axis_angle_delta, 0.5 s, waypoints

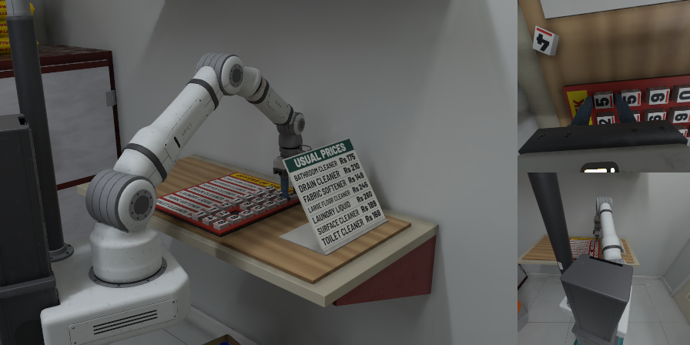R 642 316 905, 1 0 -100, -94 -33 -1, 42. Base. Camera -151 -1084 1501, 42 85 -31, 90 -44 -1

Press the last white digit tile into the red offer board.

position: 0.0 -0.1 1.6; rotation: 0.00 0.33 0.94 0.5; gripper: 3.9
